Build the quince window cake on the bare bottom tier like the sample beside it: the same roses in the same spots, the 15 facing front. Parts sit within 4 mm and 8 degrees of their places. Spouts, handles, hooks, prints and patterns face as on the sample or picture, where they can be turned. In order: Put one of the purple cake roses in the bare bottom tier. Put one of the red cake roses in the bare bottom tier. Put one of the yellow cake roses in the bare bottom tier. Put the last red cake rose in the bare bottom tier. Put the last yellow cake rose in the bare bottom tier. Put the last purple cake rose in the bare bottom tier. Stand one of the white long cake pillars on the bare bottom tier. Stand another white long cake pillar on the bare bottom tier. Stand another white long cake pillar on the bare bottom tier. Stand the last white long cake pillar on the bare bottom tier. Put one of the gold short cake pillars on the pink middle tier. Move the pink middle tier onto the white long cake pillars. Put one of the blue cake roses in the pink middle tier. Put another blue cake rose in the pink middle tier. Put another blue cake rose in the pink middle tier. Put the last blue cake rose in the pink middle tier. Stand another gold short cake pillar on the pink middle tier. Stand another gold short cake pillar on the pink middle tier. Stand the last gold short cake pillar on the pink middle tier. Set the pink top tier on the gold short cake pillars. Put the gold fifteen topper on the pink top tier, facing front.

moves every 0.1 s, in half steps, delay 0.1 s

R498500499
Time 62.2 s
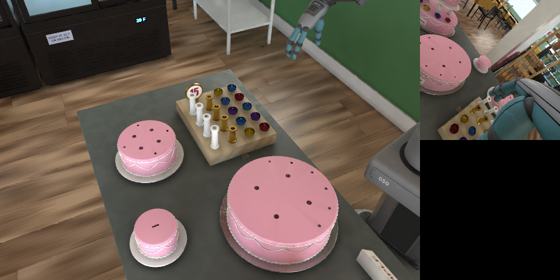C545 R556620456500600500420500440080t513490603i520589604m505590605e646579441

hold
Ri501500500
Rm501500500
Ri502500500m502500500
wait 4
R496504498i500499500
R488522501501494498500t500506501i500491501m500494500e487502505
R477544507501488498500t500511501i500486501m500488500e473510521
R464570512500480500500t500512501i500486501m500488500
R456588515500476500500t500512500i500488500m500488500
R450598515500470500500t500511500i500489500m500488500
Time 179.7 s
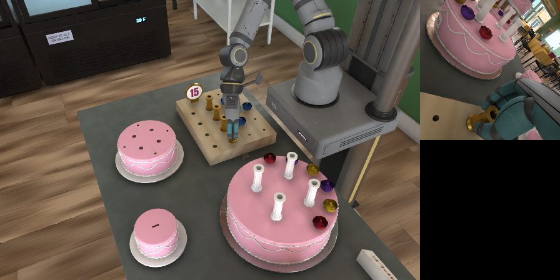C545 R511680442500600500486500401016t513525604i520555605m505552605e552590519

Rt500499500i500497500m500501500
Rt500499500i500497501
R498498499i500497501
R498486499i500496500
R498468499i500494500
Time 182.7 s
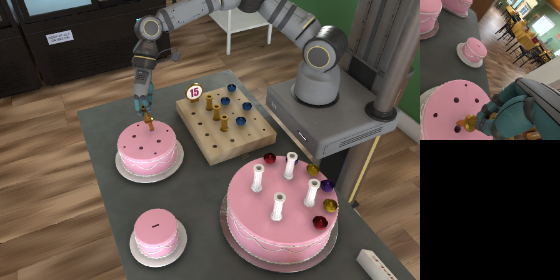C545 R450659443497600501472500404003t513529604i519537604m505551605e526602504

R515496496513500530500t499506498i500499499
R512498497514500528500t499508498i500498499m500493497
R508500497512500523500t499506498i500501500m500495497
R504500500507500514500t500505499
R502500501m499495498
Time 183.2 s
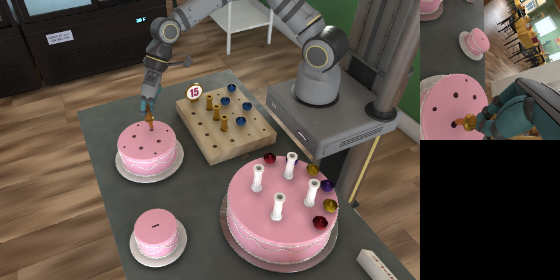C545 R452658443477597511472504404003t512527604i518535603m506551605e532594504

hold
Rt501507498
hold
hold
R498504499
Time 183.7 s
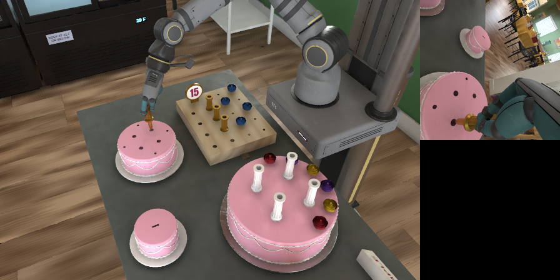C545 R452658443475596511472504404003t512527604i518535603m505551605e533593504

R497508501
R497512501
R497514501
R497514501
R499512502
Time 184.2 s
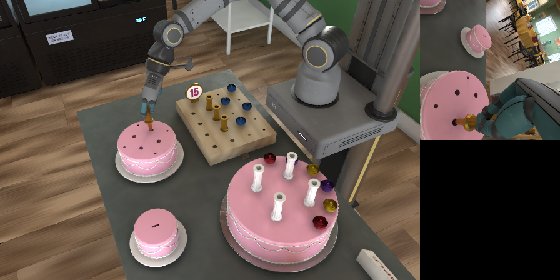C545 R452661443475596511472504404003t512528604i518535603m505551605e532594505

R500512500
R502516501t501509498i501500500m500494498
R503516499t502510497i500499500m500493497
R503514499t502510497m500496499
R503512499t501505499i500499500m500500501
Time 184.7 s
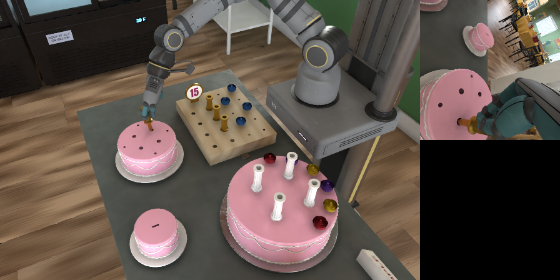C545 R452664443475596511472504404000t512531604i519537604m505545603e531595505

R503514499m500501501
R503514499t501504499i499500500
R503512499t501506498m500498499
R501512498t502508497
R501510498t502509497i499497499m500497499
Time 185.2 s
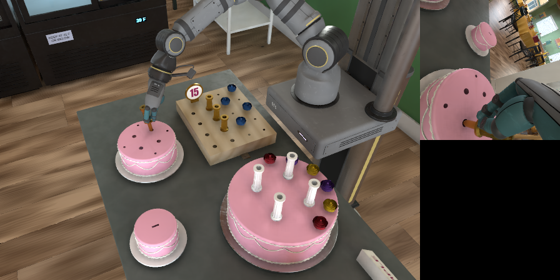C545 R453667443475596511472504404000t512533603i519539605m505545604e531596505

R500506500t502507498i499494498m500498500
Rt502508498i499493497m500498499
R498500499i499496498
Ri498499499m500498499
Ri498496498
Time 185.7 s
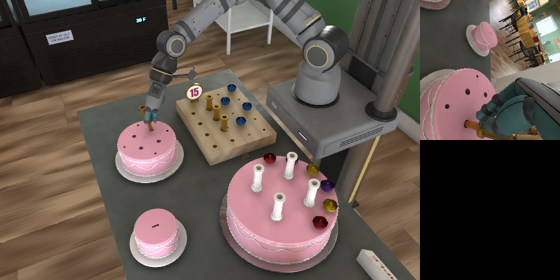C545 R453667443475596511472504404000t511535603i520538604m505544604e531596505

Ri498495498
Ri499497499
R499498502t503504498i499500499m500499499
R501494503t502495500i500507501m500506501
R501492503t502495501i500508501m500505501
R501494503t501487502i501515502m500511502
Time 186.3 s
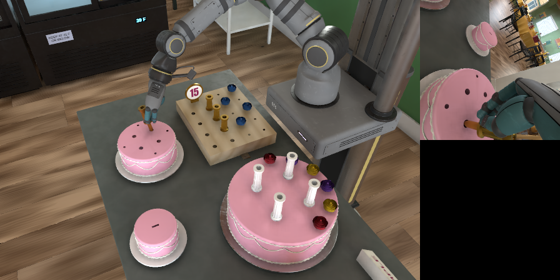C545 R453666443475596511472504404000t512534603i520542605m506547604e531595505

Rt500484501i500516500m500513501
Rt500484501i500517500m500514501
Rm500509500
Ri500506500
hold
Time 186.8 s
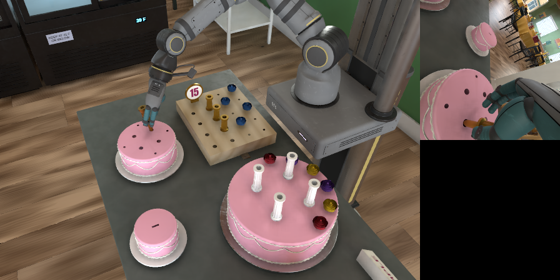C545 R453666443475596511472504404035t513516605i520563606m506563605e531595505

hold
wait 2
R497498501498500495500
R489494504492500483500
R482492507484500471500
R478490510481500463500
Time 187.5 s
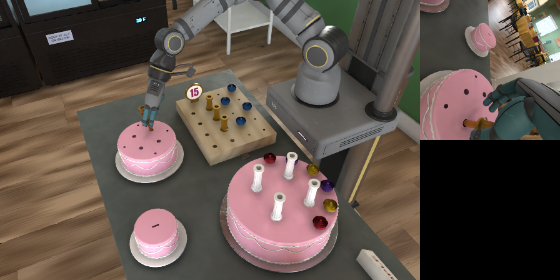C545 R452665443481598509472503404037t513514605i520564605m506564605e529600506

R478490510480500461500
R478490510481500459500
R478492510482500461500
R481494509484500467500
R486496507489500475500
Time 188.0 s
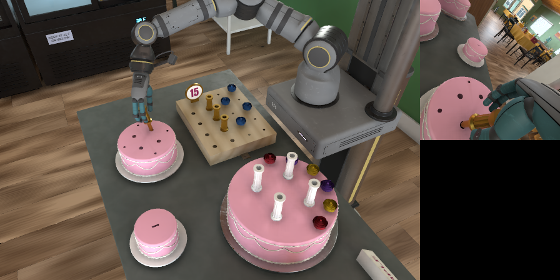C545 R448663445512599493472497404037t513514605i520564605m506564605e519613501

R492498503493500486500
hold
hold
hold
R499496502t500506500i500495500m500495500
R499496502501500498500
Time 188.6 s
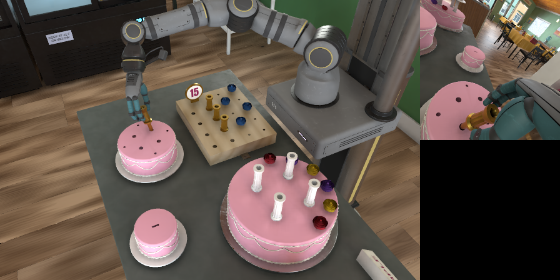C545 R447663446520597489472495404037t513514605i520564605m506564605e517616499

R500496500t500506500i500495500m500495500
Rt500505500i500495500m500495500
Rt500505500i500495500m500495500
Rt500505500i500494500m500495500
Rt500505500i500494500m500495500
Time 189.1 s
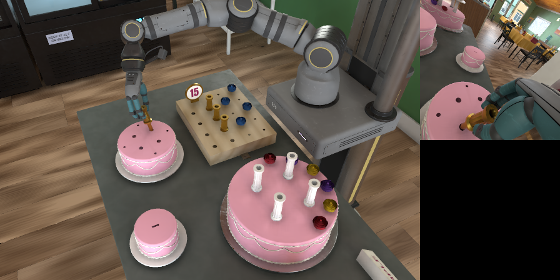C545 R447663446521597489471496404020t513523605i520556605m506556605e517616498

Rt500505500i500494500m500495500
Rt500505500i500494500m500495500
Rt500501500i500498500m500499500
Rt500506498i499497499m500498499
Rt501512496i498495498m499496498
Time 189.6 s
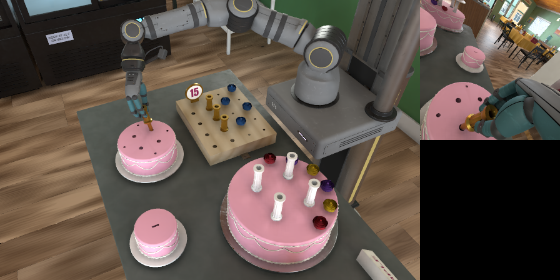C545 R447663446521597489472496404012t513526605i521551606m506551606e517616498

Rt501516495i498493497m499494497
Rt501514495
Rt501514495i499491497m500493497
R500498500501500503500
R505498498503500508500
R511498496507500514500
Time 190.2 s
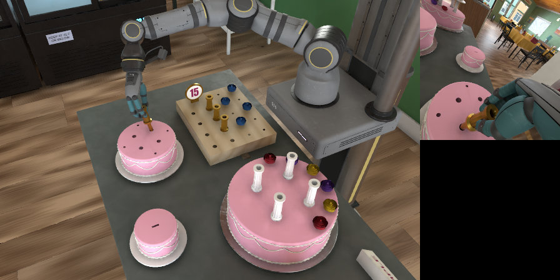C545 R447663446520597490472496404010t513528604i521550606m505551605e518615499

R514498493511500520500
R517498492514500524500
R517500492512500523500
R516500494510500522500
hold
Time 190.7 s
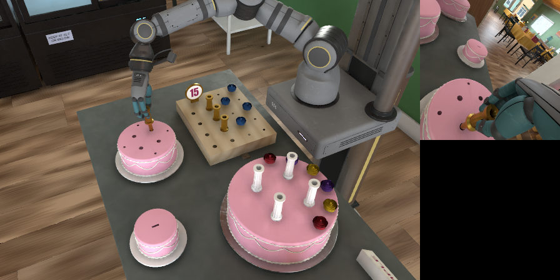C545 R450662444505600498472499404010t512528604i521550606m506551605e523607504

hold
hold
hold
R500504500t503518493i498490496m499491496
R500508500502500501500t503519493
R500512500i497489496
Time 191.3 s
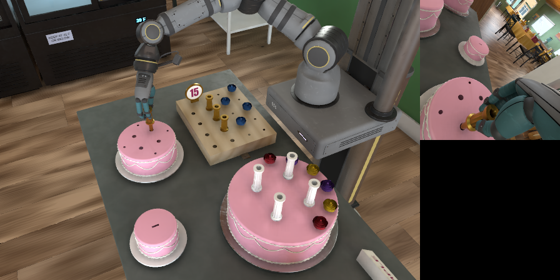C545 R451663444500600500472500404009t513528604i521550605m505550605e524606505

R501516498t503519493
R500518500
R500518500
R499520502
R500520500
